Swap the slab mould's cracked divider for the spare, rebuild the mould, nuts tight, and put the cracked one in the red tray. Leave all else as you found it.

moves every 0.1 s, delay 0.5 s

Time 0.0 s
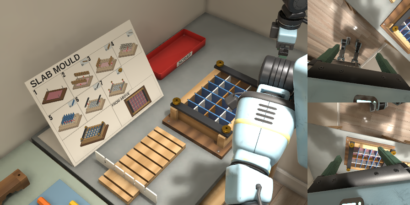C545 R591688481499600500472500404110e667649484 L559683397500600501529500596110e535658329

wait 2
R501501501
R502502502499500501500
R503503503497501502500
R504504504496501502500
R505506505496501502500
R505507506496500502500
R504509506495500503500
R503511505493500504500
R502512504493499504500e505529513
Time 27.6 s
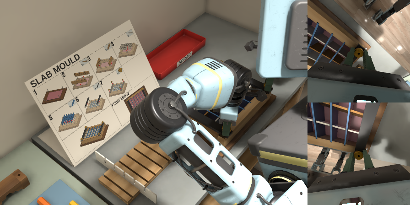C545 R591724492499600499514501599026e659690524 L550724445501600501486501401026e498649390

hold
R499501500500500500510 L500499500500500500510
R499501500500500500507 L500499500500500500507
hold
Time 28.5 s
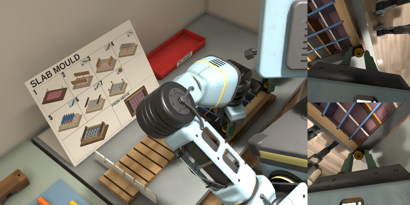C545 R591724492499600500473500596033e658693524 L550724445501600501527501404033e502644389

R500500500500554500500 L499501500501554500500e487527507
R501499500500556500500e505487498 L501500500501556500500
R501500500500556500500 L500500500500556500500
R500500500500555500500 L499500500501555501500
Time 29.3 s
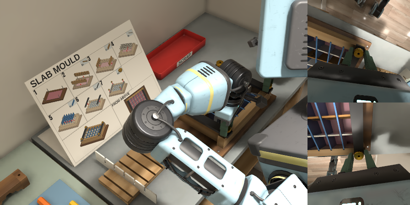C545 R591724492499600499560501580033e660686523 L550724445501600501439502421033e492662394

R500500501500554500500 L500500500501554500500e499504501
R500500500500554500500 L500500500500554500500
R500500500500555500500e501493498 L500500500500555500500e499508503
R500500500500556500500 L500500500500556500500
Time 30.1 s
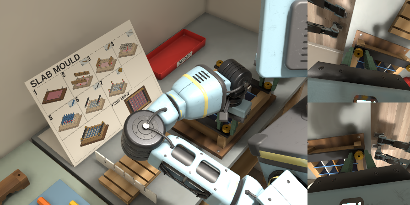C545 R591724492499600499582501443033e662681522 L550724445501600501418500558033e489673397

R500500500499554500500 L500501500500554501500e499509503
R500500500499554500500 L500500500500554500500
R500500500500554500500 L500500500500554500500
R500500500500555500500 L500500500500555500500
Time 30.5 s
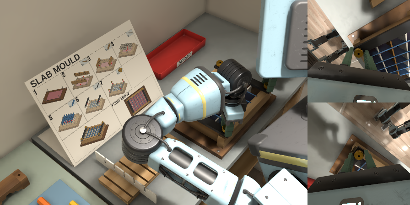C545 R591724492499600500503500400033e663678521 L550724445501600501498499600033e488678398

R500500500500556500500e501492497 L500500500501556501500e501509504
R500500500500556500500 L500500500501556501500
R500499500500555500500 L500500500500556500500
R500500500500555500500e502491497 L500500500500556500500e501509503
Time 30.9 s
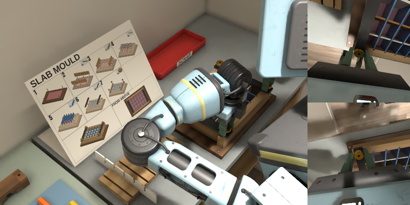C545 R591724492499600499437499422033e663675521 L550724445501600501564499577033e488683400

R500500500500553500500 L500500500500554500500
R500500500500537500500 L500500500500538500500
R500500500500516500500 L500501500500517500500
hold
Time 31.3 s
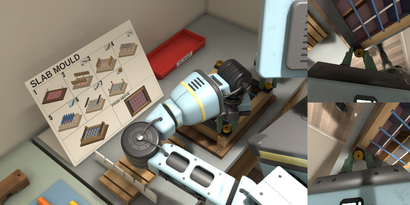C545 R591724492499600499400499504033e664673520 L550724445501600501600500496033e488688401

hold
R500500500500499500467 L500500500500499500467
hold
hold
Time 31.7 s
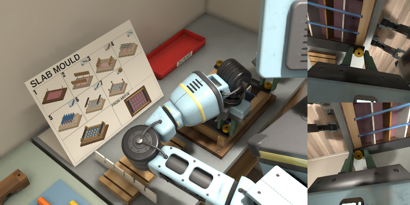C545 R591724492499600499424500566033e664670519 L550724445501600501574500433033e488692403

hold
hold
R500500500500485500500 L500500501500484500500e498482494
R500500500500464500500 L500500501500462500500
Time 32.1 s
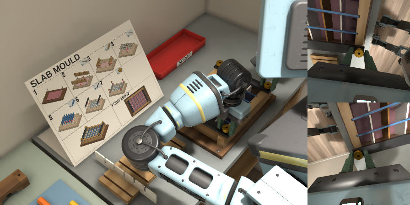C545 R591724492499600499429500571026e664670519 L550724445501600501569500427029e488692403

R499500500500450500500e498505502 L500500501500448500500e499481494
R499500500500446500500 L500500501500444500500
R499500500500444500500 L500500501500443500500
R500500500500444500500e499507502 L500500501500443500500e499487496
R500500500500445500500 L500500501500444500500
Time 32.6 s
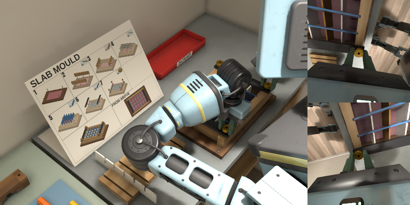C545 R591724492499600499424500564026e664670519 L550724445501600501575500434026e488689402

R500500500500444500500 L499500501499443499500
R500500500499444500500e499507502 L499500501499444499500e501489496
R500500500500444500500 L499500500500444500500
R500500500500445500500 L499500500500444500500e502485495
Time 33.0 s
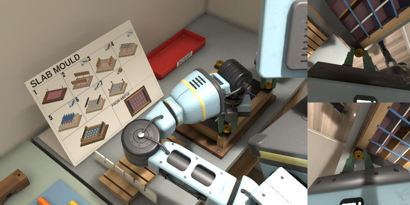C545 R591724492499600500400499492026e663673520 L550724445501600501600499507026e488683400

R500500500500445500500 L499500500500444500500
R500500500500445500500 L499500500500445500500
R500500500500446500500e499505501 L499500500499446500500
R500500500500446500500 L499500500499446500500
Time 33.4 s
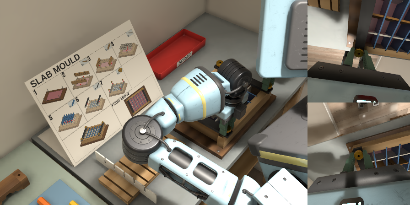C545 R591724492499600499431499428026e663676521 L550724445501600500570499572026e488678399

R500500500500445500500 L499500500499445500500
R500500500500445500500e497506501 L499500500499445500500
R500500500500444500500 L499500500499444500500
R500500500500445500500 L499500499499444500500
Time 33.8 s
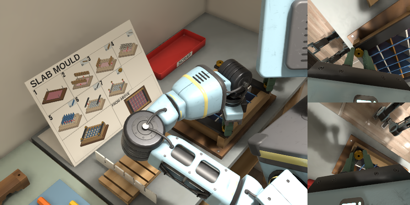C545 R591724492499600499506499400026e662680522 L550724445501600501494499600026e489672397

R500500500500444500500e499506501 L499500499499444500500
R500500500500444500500 L500500499499445499500e506485495
R500500500500444500500 L500500499499444499500
R500500500500444500500 L500500499499444499500
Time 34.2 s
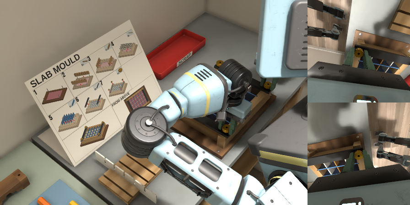C545 R591724492499600499583501444026e661682522 L550724445501600501417500556026e490667395

R499500500500444500500e498506501 L500499499499444499500e507483495
R499500500500445500500 L500499499499444499500
R499500500500445500500 L500499500499444499500
R499500500500445500500e498506501 L500499500499445499500e511482495
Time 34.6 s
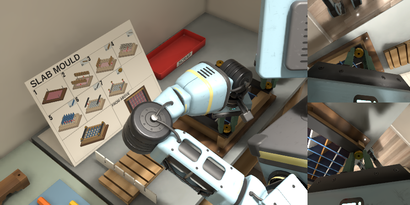C545 R591724492499600499597501523026e661685523 L550724445500600502403501477026e492662394

R499500500500446500500 L500499500499445500500
R499500500500461500500 L500499500499459500500
R499500500500482500500 L500499500500481500500
hold
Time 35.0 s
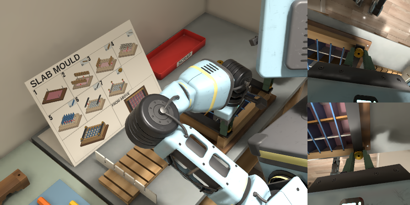C545 R591724492499600499549501587026e660688523 L550724445501600501451501413026e495654392

hold
R499500500500500500510 L500499500500500500510
R499500500500500500507 L500499500500500500507
hold
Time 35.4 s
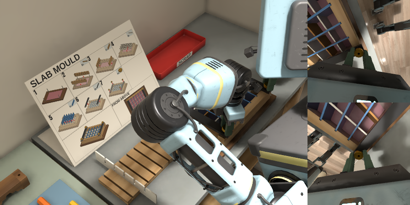C545 R591724492499600499483500598026e658691524 L550724445501600501519501402026e499648390

hold
R501500500500506500500 L500501500500503500500
R501500500500524500500e503495499 L500501500500515500500e488518505
R500500500500543500500 L500500500500529500500e478537510
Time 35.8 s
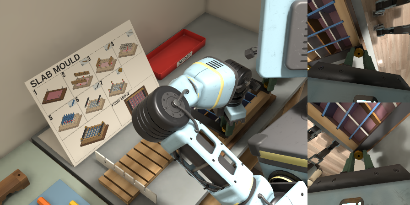C545 R591724492499600499474500597028e658691524 L550724445501600501527501404033e499647390

R499500500500553500500 L499500500500542500500e478544512
R499501500500555500500 L499501500500551501500
R500500500500555500500e503493499 L500501500501554501500e496513505
R501500500500555500500 L501500500501555500500e495515504
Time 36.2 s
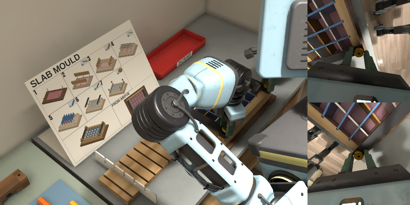C545 R591724492499600499475500597033e658691524 L550723445501600501527501404033e499647390

R501500500500556500500 L500500500500556500500
R500500500500556500500 L499501500500556500500
R499499500500556500500e502493499 L500500500501556500500
R500500500500556500500 L501500500501555500500e498508502
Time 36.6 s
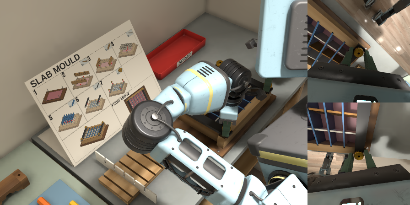C545 R591724492499600499547501588033e659688523 L550724445501600501469501405033e492662394

R501500500500554500500 L501500500500554500500e500502502
R500500500500554500500 L500500500500554500500
R500500500500554500500 L500500500501555500500
R500500500500555500500e502492498 L499501500501555500500
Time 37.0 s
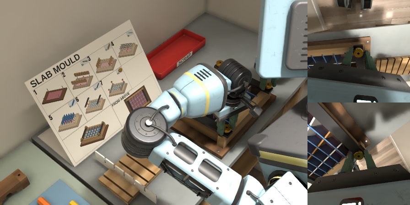C545 R591724492499600499597501525033e660686523 L550724445501600501409501459033e489669396

R500500500500556500500 L500500500501555501500
R500500500500555500500 L501500500500555501500e500510505
R500500500500556500500e501492498 L500500500500556500500
R500500500499556500500 L499500500500556500500
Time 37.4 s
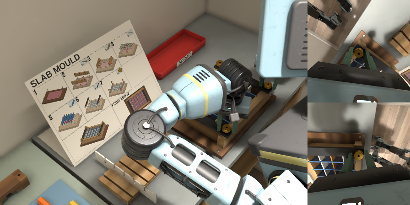C545 R591724492499600499585501447033e662682522 L550723445501600501407501538033e489673397

R500500500499556500500 L500500500500556500500
R500500501500556500500e500491497 L501500500500556500500e500510504
R500500500500556500500 L500500501501556500500
R500499499500556500500 L500500500501556500500
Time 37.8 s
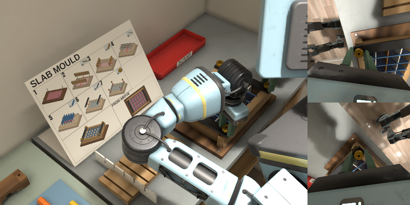C545 R591724492499600500519500402033e662680522 L550724445500600501465499594033e488679399

R500500500500555500500e502492498 L500500500500555500500e500509505
R500500501500555500500 L500500500500556501500
R500500500500554500500 L500500500501555501500
R500500500500554500500e501491497 L500501499501553500500e500503501
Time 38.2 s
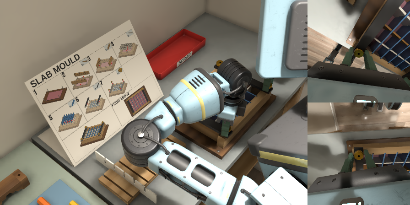C545 R591724492499600499449499414033e663676521 L550724445501600501536499593033e488684400

R500500500500554500500e501492497 L500500500500545500500e499486495
R500499500500551500500 L500500500500536500500e499480495
R500500500500532500500 L500500500500521500500
R500500500500512500500 L500500500500508500500
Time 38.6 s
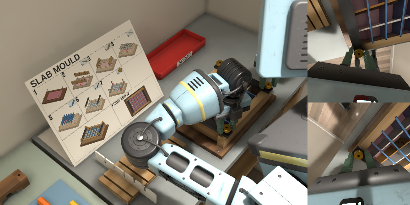C545 R591724492499600500401499490033e664673520 L550723445501600501596499527033e488688402

hold
hold
R500500500500500501467 L500500500500499500467
hold
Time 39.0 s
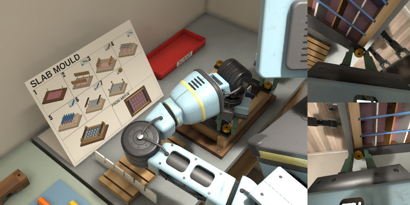C545 R591724492499600499417500556033e664670519 L550724445501600501594500466033e488685401

R499500500500500500500
hold
R499500500500498500500 L500500500500499500500
R500500500500484500500 L500500500500490500500
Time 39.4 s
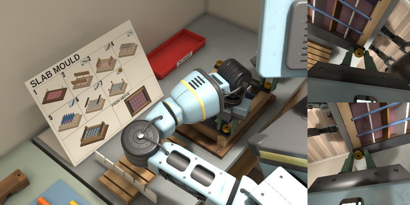C545 R591724492499600499430500571033e664670519 L550724445501600501589500454033e488685401

R500500500500467500500e500503501 L500500500500477500500
R499500500500455500500 L500500500500462500500e500491497
R499500500500448500500 L500500500500451500500
R499500500500445500500 L500500500499446500500e500488496
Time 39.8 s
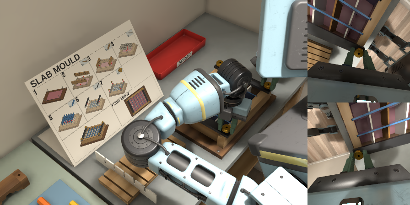C545 R591724492499600499430500571026e664670519 L550724445501600501589500455026e488685401

R500500500500444500500e499507502 L500500500499444499500
R500500500500445500500 L500500500500444499500
R500500500500444500500 L500500500500444500500e501485495
R500500500500445500500 L500500500499445500500
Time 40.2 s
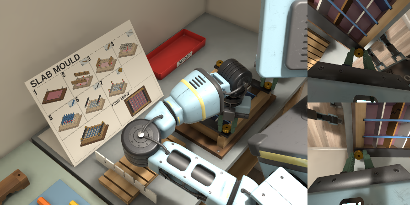C545 R591724492499600499407499536026e664671519 L550723445501600501599500486026e488683400

R500500500500445500500e498507502 L500500500500445499500
R500500500500444500500 L500500500500444499500
R500500500500444500500e498506501 L499500500499444500500e502486495
R500500500500444500500 L500500500499444500500
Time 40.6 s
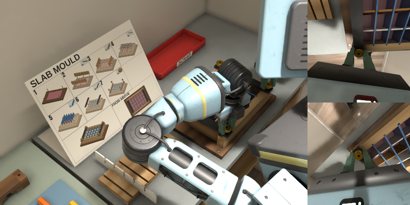C545 R591724492499600499410499456026e663675520 L550723445501600501578499563026e488678398

R500500500500444500500 L500500500499444500500
R500500500500444500500e498506501 L500500500499444500500e503485495
R500500500500444500500 L500500500499444499500
R500500500500444500500 L500500500499444499500e505484495
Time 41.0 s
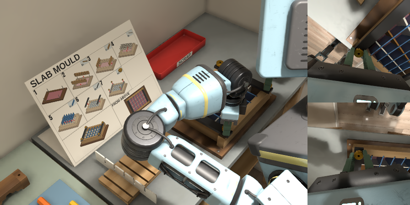C545 R591724492499600499471499404026e663678521 L550723445501600501507499600026e489672397

R500500500500444500500 L500499500499445499500
R500500500500444500500e498506501 L500499500499445500500
R500499500500445500500 L500499500499445500500e507483495
R500499500500444500500 L500499500499444499500
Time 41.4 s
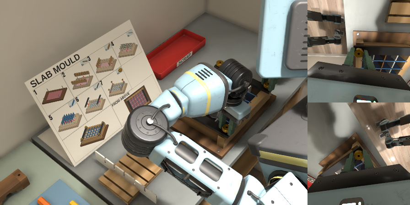C545 R591724492499600499551500414026e662681522 L550723445500600501431499572026e490666395

R500499500500444500500 L500498500500444499500
R499499500500444500500e498505501 L500498500500444500500e510481494
R499498500500444500500 L500498500500444500500
R499498500500444500500 L500498500500444499500e513480494
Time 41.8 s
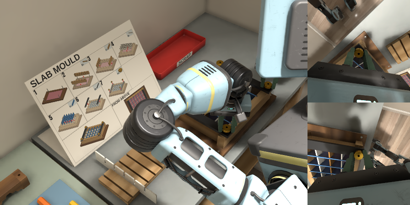C545 R591724492499600499598501480026e661684523 L550723445500600501400500499026e493659393

R500499500500445500500 L499498500499445499500
R500499500500450500500e499504501 L499499500499455500500e504495499
R500500500500457500500 L500499500499466500500e493510503
R499500500500474500500 L500500500500481500500
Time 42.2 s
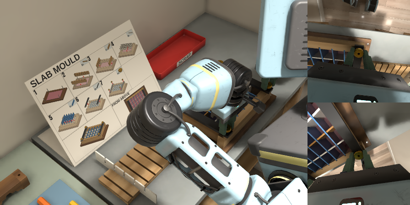C545 R591724492499600499586501550026e660686523 L550723445501600501426501432026e497652391

R499500500500490500500 L500500500
hold
R500500500
Le498504501
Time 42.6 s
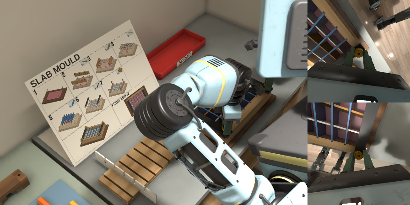C545 R591723492499600500514501599026e659689523 L550723445501600501505501400026e501646389

R500498500 L500498500
R500496500 L499496500e496505500
R500492500 L500492500e495506500
R500490501 L500490499e495506500
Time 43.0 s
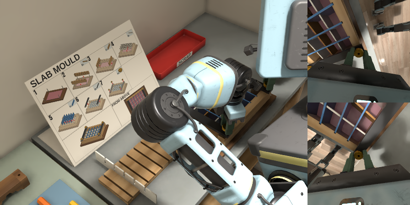C545 R591723492499600500490500600026e659689524 L550723445501600501522501402026e499648390

R500489505499506500500 L498489497500504500500e493508498
R499490511500514500500 L495490494500509500500e489514496
R497494519500523500500e508488498 L492494490500516500500e483523495
R496498525500530500500e510487498 L490498486500522500500e482524492
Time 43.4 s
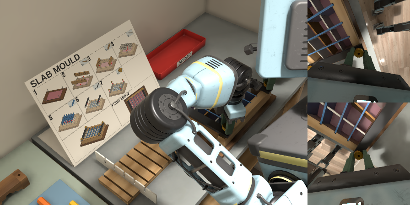C545 R591722492499600500490500600026e658689524 L550722445501600501522501402026e498649390

R496499528500533500500e507492498 L488500484500525500500
R497500528500534500500 L488501483500526500500
R496500527500533500500 L488501483500526501500
R496500527500533500500 L488500482500526501500
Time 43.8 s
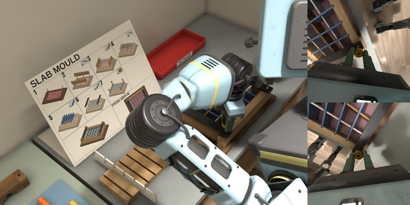C545 R591718494499600499500501600026e659687523 L549717444501600501516501401026e494653389

R496500527501533499500 L488500483500526500500
R496500528501534499500e498498500 L488501483500526500500
R496500528500534500500e499495499 L490506486500526500500
R496502527500534500500 L492512489500527500500e493514489
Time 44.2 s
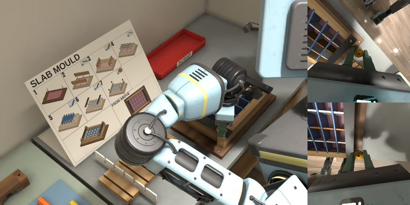C545 R589717506499600499546502589026e662683523 L544717438501600501480501402026e487662383

R497508522501533500500 L496519494500526500500e494515496
R497516516501533500500 L499524498500524500500e495514501
R499527508500532500500 L500529499500524500500
R500532503500531500500 L501528500500524500500
